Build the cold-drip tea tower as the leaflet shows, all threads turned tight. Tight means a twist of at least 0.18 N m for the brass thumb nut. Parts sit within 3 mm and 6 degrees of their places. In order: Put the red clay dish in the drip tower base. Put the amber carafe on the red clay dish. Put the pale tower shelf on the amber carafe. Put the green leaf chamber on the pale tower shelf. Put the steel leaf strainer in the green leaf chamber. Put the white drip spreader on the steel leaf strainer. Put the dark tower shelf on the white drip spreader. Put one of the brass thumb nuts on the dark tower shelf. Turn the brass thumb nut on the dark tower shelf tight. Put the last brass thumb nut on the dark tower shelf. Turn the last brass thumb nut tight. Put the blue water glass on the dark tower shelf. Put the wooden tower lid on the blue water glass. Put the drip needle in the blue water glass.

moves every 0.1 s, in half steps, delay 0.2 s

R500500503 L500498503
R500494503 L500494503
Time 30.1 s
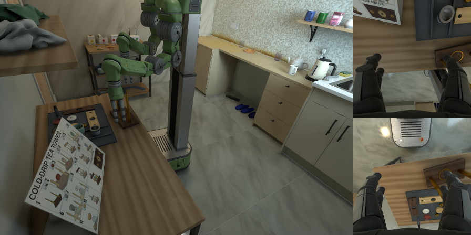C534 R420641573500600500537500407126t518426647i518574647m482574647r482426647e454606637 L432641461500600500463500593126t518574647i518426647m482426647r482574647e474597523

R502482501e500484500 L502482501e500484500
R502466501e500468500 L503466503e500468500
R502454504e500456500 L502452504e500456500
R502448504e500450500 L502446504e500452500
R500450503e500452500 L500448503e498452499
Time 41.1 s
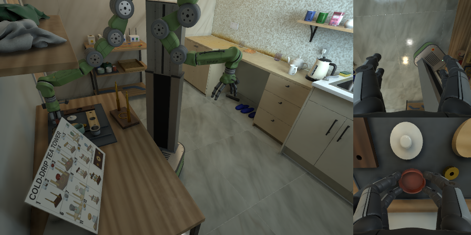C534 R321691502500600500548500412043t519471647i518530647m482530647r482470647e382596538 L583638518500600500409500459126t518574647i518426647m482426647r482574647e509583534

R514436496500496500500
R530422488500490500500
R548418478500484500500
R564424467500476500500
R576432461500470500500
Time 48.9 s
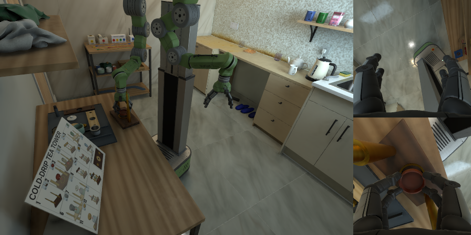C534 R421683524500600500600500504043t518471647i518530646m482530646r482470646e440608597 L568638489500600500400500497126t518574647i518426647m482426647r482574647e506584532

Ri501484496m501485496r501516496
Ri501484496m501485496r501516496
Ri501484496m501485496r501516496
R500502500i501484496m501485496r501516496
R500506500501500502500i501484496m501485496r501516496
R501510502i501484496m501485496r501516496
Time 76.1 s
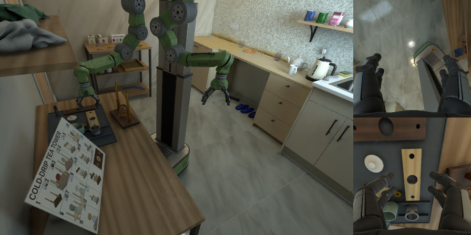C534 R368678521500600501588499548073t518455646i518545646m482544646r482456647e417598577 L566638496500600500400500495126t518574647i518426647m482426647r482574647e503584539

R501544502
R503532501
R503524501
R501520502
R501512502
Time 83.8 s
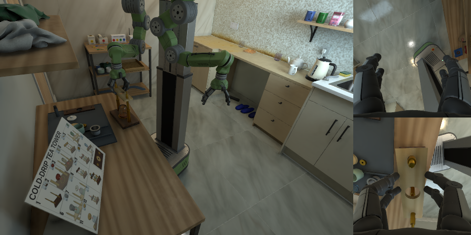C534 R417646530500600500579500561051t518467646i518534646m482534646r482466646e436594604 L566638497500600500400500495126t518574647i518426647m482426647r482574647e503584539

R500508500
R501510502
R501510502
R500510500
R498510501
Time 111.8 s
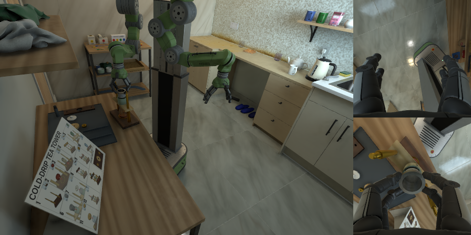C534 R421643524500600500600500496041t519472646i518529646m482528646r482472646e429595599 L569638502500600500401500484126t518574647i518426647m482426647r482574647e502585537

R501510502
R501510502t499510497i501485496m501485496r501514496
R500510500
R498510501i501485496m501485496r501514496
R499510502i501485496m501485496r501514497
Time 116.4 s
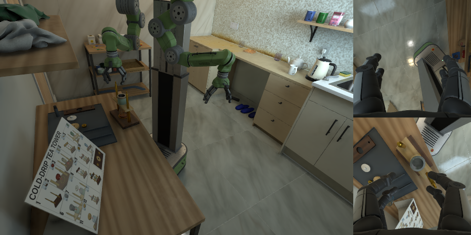C534 R412623516501600500600499496066t519459646i518541647m482541647r482459646e428584587 L570638502500600500401500484126t518574647i518426647m482426647r482574647e502585537

R416522451501498502500
R416536459
R417548470499498502500
R417558478
R420564487496498501500e473522477
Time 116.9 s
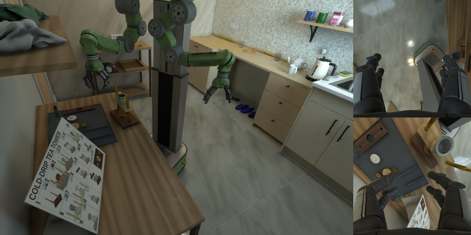C534 R389629504501600502600499498066t519459646i518541647m482541647r482459646e420585571 L569638502500600500401500484126t518574647i518426647m482426647r482574647e502585537

R420566496496496501500
R420566502
R419566506499498502500
R420564510
R418562513499498502500
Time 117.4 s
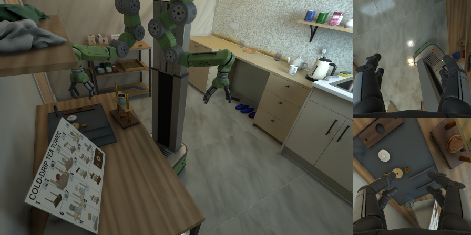C534 R367646503501600501600499500066t519459646i518541647m482541647r482459646e411590565 L569638502500600500401500484126t518574647i518426647m482426647r482574647e502585537

R418558517
R418556517499498502500
R426550517
R436542516
R452534514
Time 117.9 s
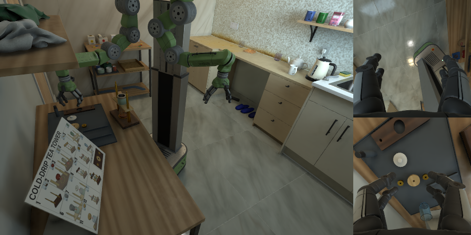C534 R346661507501600501600499502066t519459646i518541647m482541647r482459646e400592560 L569638502500600500401500484126t518574647i518426647m482426647r482574647e502585537

R469524509
R485514504
hold
hold
hold
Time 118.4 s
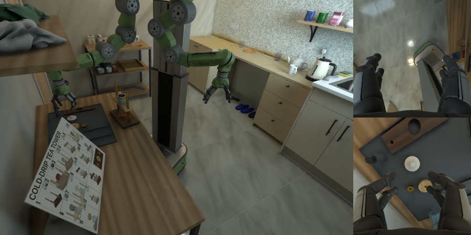C534 R338667508501600501600499502066t519459646i518541647m482541647r482459646e394591558 L569638502500600500401500484126t518574647i518426647m482426647r482574647e502585537

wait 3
R502498501
hold
hold
R503512503t500502501i500498500m500498500r500502501
R503524503t500507501i500493500m500493500r500507501
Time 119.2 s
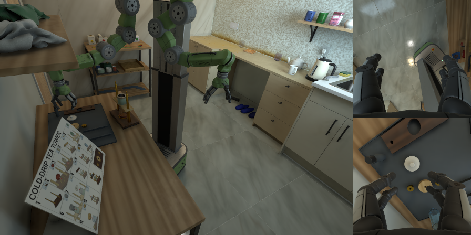C534 R338667508500600500600500502066t519459646i518541647m482541647r482459646e395592558 L569638502500600500401500484126t518574647i518426647m482426647r482574647e502585537

R501530504498498501500t500512500i500488499m500488499r500512500
R501528502t500512500i500488500m500488500r500512500
R501528502t500502500i500498500m500498500r500502500
R501530502t500505499i500493499m500493499r500507499
R501530502t500503500i500498500m500498500r500502500
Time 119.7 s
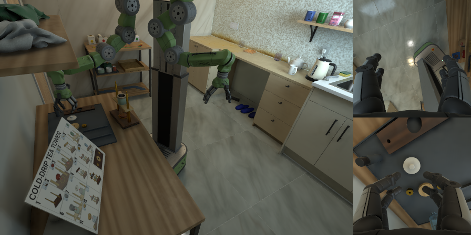C534 R338675509500600500600500503043t519471647i518530647m482530647r482470647e394593558 L569638502500600500401500484126t518574647i518426647m482426647r482574647e502585537

R501528502t500505500i500495500m500495500r500505500
R502528501t500503499i500496499m500496499r500504499
R502528501t500507498i500489497m500489497r500511497
R501528502t500501500i500499500m500499500r500501500
R501526502t500499501
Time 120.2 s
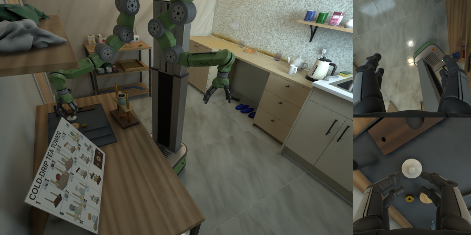C534 R338683509500600500600500503031t519476646i518523645m482523645r482477645e393594557 L569638502500600500401500484126t518574647i518426647m482426647r482574647e502585537

R501524502
R502520501
R502510499t500499500
R502504501
hold
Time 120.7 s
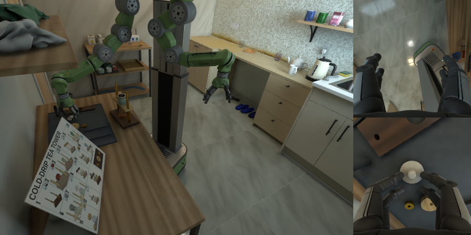C534 R338689509500600500600500503033t519476647i518525646m482524646r482475646e391594555 L569638502500600500401500484126t518574647i518426647m482426647r482574647e502585537

hold
Rt500505500i500496500m500496500r500504500
hold
Rt500505500m500496500r500504500
Rt500505500i500496500m500496500r500504500
Rt500505500i500496500m500496500r500504500
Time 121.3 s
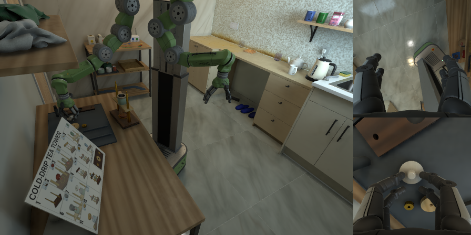C534 R338689509500600500600500503026t519480647i518522646m482521646r482479646e391594555 L569638502500600500401500484126t518574647i518426647m482426647r482574647e502585537

Rt500505500i500496500m500496500r500504500
Rt500505500i500496500m500496500r500504500
Rt500505500i500496500m500496500r500504500
Rt500500499i500496500m500496500r500504500
Rt500500499i500496500m500496500r500504500
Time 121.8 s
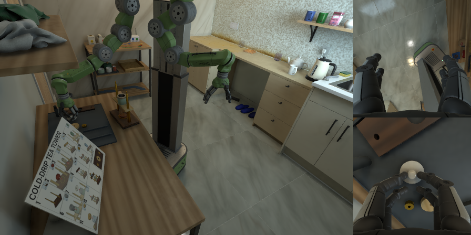C534 R338689509500600500600500503017t519485647i518517646m482515646r482484646e391594555 L569638502500600500401500484126t518574647i518426647m482426647r482574647e502585537

Ri500495500m500496500r500504500
Rm500496500r500504500
Rt500501500i500495500
Rt500501500i500495500
Rt500504499i500496499m500497499r500503499
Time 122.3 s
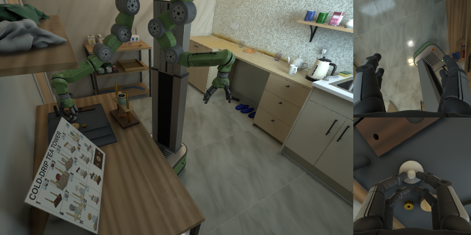C534 R338689509500600500600500503016t519483647i518515647m482510646r482490646e391594555 L569638502500600500401500484126t518574647i518426647m482426647r482574647e502585537

Rt500509497i500490496m500491496r500509496
Rt500513495i500484493m500486493r500514493
Ri500484493m500487494r500513494
R501492502t500513495i500483493m500487494r500512494
R501474502
R508450500
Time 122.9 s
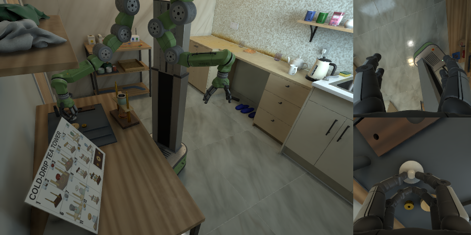C534 R338688509500600500600500503013t519484647i518513646m482505644r482494644e391594555 L569638502500600500401500484126t518574647i518426647m482426647r482574647e502585537

R522428496
R537418492
R554416487500498500500
R568424485502496499500
R574430483502494499500
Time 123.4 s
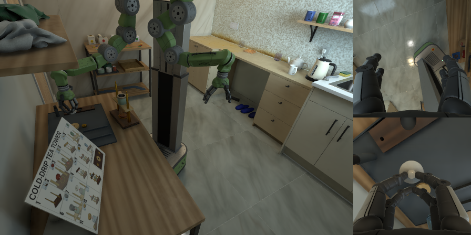C534 R345670507499600499600501503013t519485647i518513646m482505644r482494644e400595560 L569638502500600500401500484126t518574647i518426647m482426647r482574647e502585537

R578436482e542488515 Le500502500
R583440485499496498500
R586442488499494498500
R590446493
R591448499501496498500
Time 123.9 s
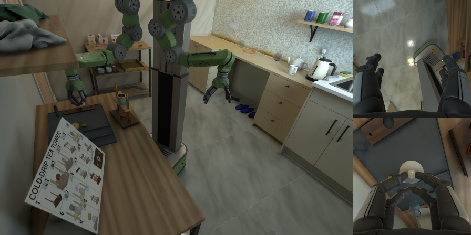C534 R366653503499600499600501508013t519485647i518513646m482505645r482494644e412593566 L569638502500600500401500484126t518574647i518426647m482426647r482574647e502585537

R591450505501496498500
R591452512501494498500
R590454518
R591458526502496499500
R590460533502494499500
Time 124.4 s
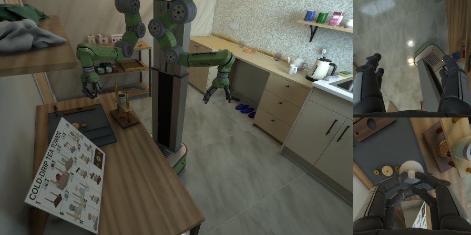C534 R390640504499600500599501512013t519485647i518513646m482505645r482494644e422591574 L569638502500600500401500484126t518574647i518426647m482426647r482574647e502585537

R588462540
R587468544499496498500
R581474544
R571482538501498498500
R556490530
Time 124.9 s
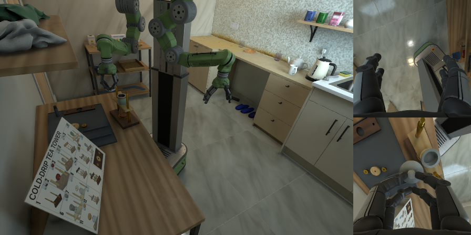C534 R413631514499600499599501515013t519485647i518513646m482505645r482494644e428588588 L569638502500600500401500484126t518574647i518426647m482426647r482574647e502585537

R542496523
R525498516
hold
hold
hold
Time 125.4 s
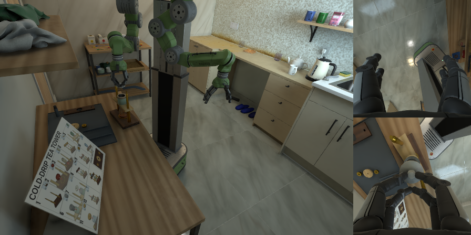C534 R423629520499600500599501516013t519485647i518513646m482505645r482494644e428588593 L569638502500600500401500484126t518574647i518426647m482426647r482574647e502585537

hold
R500500500500498500500
R498500501
hold
hold
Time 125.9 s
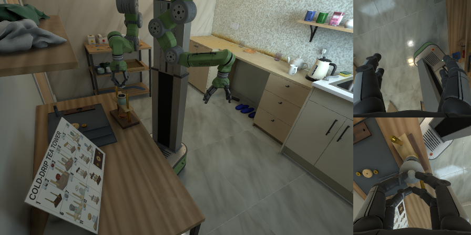C534 R422629519500600500599500517013t519485647i518513646m482505645r482494644e428588593 L569638502500600500401500484126t518574647i518426647m482426647r482574647e502585537

hold
R501518502e501504504
R501538502499500498500e500512506
R501550502
R500552500
R501544502
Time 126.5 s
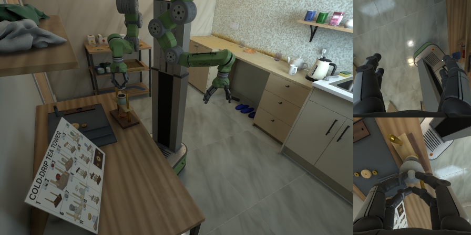C534 R422635520500600500599500517013t519485647i518513646m482505645r482494644e428590594 L569638502500600500401500484126t518574647i518426647m482426647r482574647e502586537

R501530502
R500514500500500500500
hold
hold
R499500502
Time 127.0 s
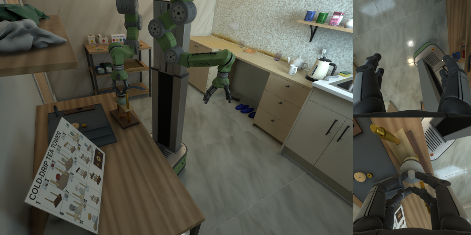C534 R423643519501600500599499516013t519485647i518513646m482505645r482494644e428594595 L569638502500600500401500484126t518574647i518426647m482426647r482574647e502586537

R499504502
R499506502
R500508500
R500510500
R500510500
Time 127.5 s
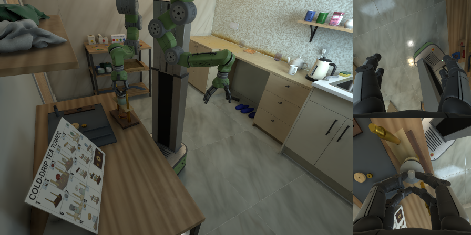C534 R422644520501600500599499516013t519485647i518513646m482505645r482494644e428594595 L569638502500600500401500484126t518574647i518426647m482426647r482574647e502586537

R498508501
R499508502
R501508502
hold
R501500502
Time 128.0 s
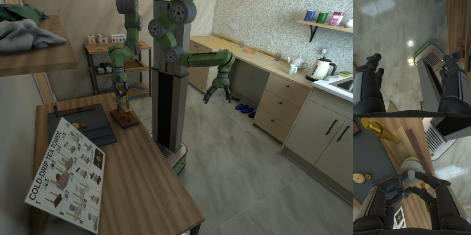C534 R422646519500600500599500516012t519485647i518513646m482505645r482494644e428595595 L569638502500600500401500484126t518574647i518426647m482426647r482574647e502586537

Ri500484494
hold
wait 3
Rt500508497i500490497m500493497r500507497
Rt500501500i500498500m500499500r500501500
Rt500499500i500501500m500501500r500499500
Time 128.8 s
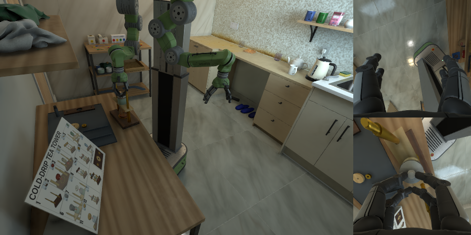C534 R422646520501600500599499516014t519484647i518514647m482506645r482493645e428595595 L569638502500600500401500484126t518574647i518426647m482426647r482574647e502586537

Rt500499500i500501500m500501500r500499500
Rt500498499i500502499m500502499r500498499
Rt500498500i500503500m500502500r500498500
Rt500493500i500508500m500511501r500489501
Rt500488500i500516501m500518502r500482502
Rt500483499i500518500m500523501r500478501
Rt500483500i500518500m500523501r500478501
Rt500483500i500517500m500521500r500479500
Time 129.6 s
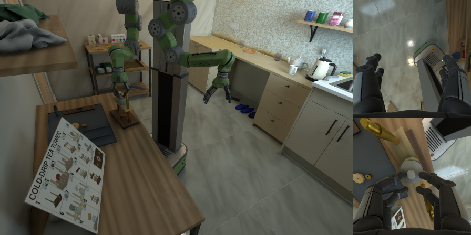C534 R422647520501600500599499516042t519471647i518528647m482523646r482477646e428595595 L569638502500600500401500484126t518574647i518426647m482426647r482574647e502586537

Rt500489500m500515500r500485500
Rt500495500
hold
hold
hold
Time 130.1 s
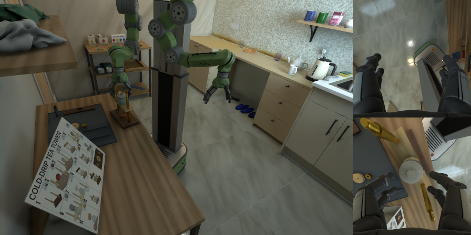C534 R422646520501600500599499516074t519455647i518545647m482544647r482456646e428595595 L569638502500600500401500484126t518574647i518426647m482426647r482574647e502586537

hold
R501498502
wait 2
R498492501
R498474501
R500452500
R501432502
R496426499
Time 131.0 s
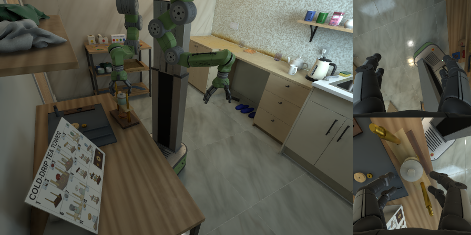C534 R422641520501600500599499516074t519455647i518545647m482544647r482456646e428593595 L569638502500600500401500484126t518574647i518426647m482426647r482574647e502586537

R488428493500502500500
R472436483500508500500
R451446468500514500500
R434460458500520500500
R419478450501528502500
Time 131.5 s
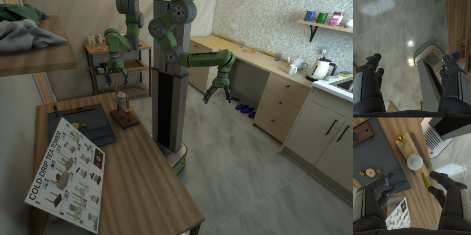C534 R416623516501600499599499511074t519455647i518545647m482545647r482456646e428584588 L570638502500600500401500484126t518574647i518426647m482426647r482574647e502586537

R411498450501534502500
R406518456500536500500
R408536468498538501500
R410550482499538502500
R414558497499538502500
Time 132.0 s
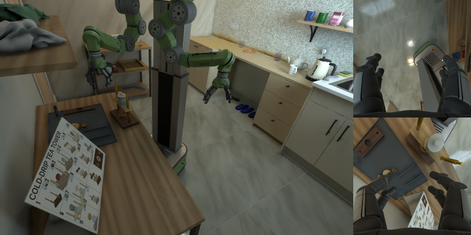C534 R393624504501600500598499481074t519455647i518545647m482545647r482456646e421584572 L569638502500600500401500484126t518574647i518426647m482426647r482574647e502586537

R418564513499538502500e477530494
R422566526499538502500
R425566538499538502500
R426562548499538502500
R431560557499538502500
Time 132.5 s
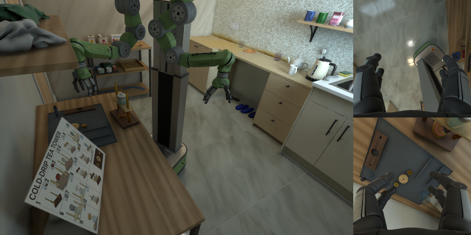C534 R371641507501600500585500448074t519455647i518545647m482545647r482456646e414592569 L569638502500600500401500484126t518574647i518426647m482426647r482574647e502586537

R434556562499538502500
R436552566499538502500
R437550570499536502500
R439546571501536502500
R443544570501532502500
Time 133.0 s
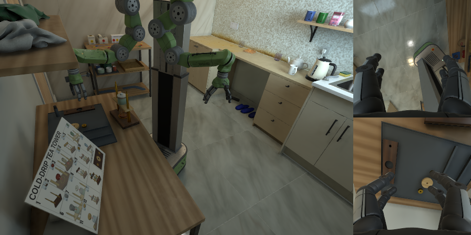C534 R353656524500600499562499422074t519455647i518545647m482545647r482456646e411599574 L569638502500600500401500484126t518574647i518426647m482426647r482574647e502586537

R449538562501522502500
R459532553501514502500
R472524539
R482516526500502500500
hold
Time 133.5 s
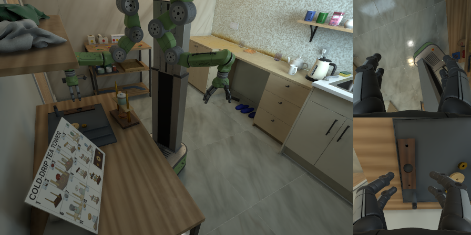C534 R340666539500600499546500411074t519455647i518545647m482545647r482456646e408601576 L569638502500600500401500484126t518574647i518426647m482426647r482574647e502586537

hold
hold
hold
hold
hold
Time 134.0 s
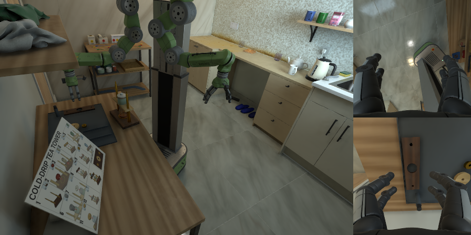C534 R339666540500600499546500411074t519455647i518545647m482545647r482456646e407601576 L569638502500600500401500484126t518574647i518426647m482426647r482574647e502586537

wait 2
B498501500
B491505500
B484508500
B484508500
R510492506
hold
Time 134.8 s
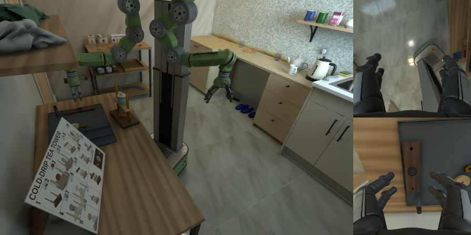C534 R344667543500600499546500411074t519455647i518545647m482545647r482456646e412601579 L574638505500600500401500484126t518574647i518426647m482426647r482574647e507586540

hold
hold
hold
hold
hold
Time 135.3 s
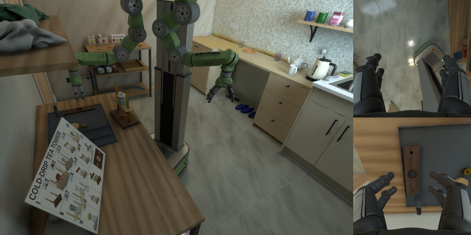C534 R343667543500600500546500411074t519455647i518545647m482545647r482456646e412601579 L574638505500600500401500484126t518574647i518426647m482426647r482574647e507586540

hold
hold
hold
R499520498
R500540500502498499500
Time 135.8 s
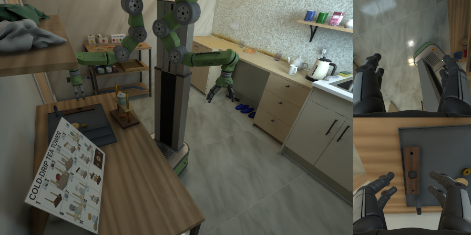C534 R345666543500600499546500411074t519455647i518545647m482545647r482456646e412601579 L575638505500600500401500484126t518574647i518426647m482426647r482574647e507586540

R502558501
R502568501
R505570503
R502562501
R502546499
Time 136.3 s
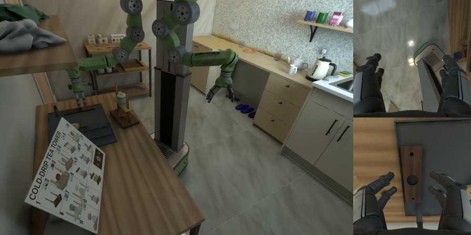C534 R345682543501600501547500412074t519455647i518545647m482545647r482456646e411604579 L575638505500600500401500484126t518574647i518426647m482426647r482574647e507586540

R500534500
R502526501
R501520502
R502512501
hold
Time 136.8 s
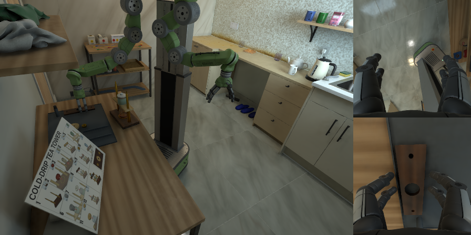C534 R345692543500600500547500412074t519455647i518545647m482545647r482456646e409605578 L574638505500600500401500484126t518574647i518426647m482426647r482574647e507586540

hold
Rt500506500i500495500m500494500r500506500
Rt500511500i500489500m500489500r500512500
Rt499500500i500488500m500488500r500502500
Ri500488500m500488500r500498500
Rt500505499i500495499m500495499r500507499
